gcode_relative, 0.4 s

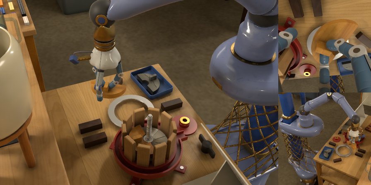R 612 -33 166, 1 -1 -100, -62 -78 0, 40, tips 0 -58 146, 11 6 146, -13 7 147. Base. Camera 851 703 843, -32 -66 -68, -91 41 3

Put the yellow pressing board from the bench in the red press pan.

G91 G1 X-32.3 Y65.7 Z37.6 A0.3 B0.3 C49.0 S25.4
